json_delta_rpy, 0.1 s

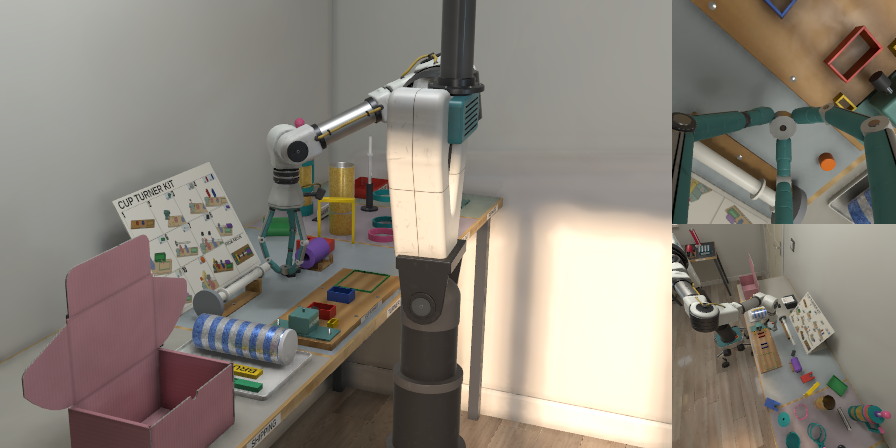R 442 -459 108, 0 3 -100, -12 99 3, 21, tips 0 -17 199, 12 7 199, -16 9 199. Base. Camera -334 1516 869, 30 -91 -30, -95 -32 0

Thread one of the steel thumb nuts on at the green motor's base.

{"arm": {"position": {"x": -2.7, "y": 12.0, "z": 1.4}, "rotation": {"roll": 0.4, "pitch": 0.4, "yaw": 6.6}, "grip": 0.03}}
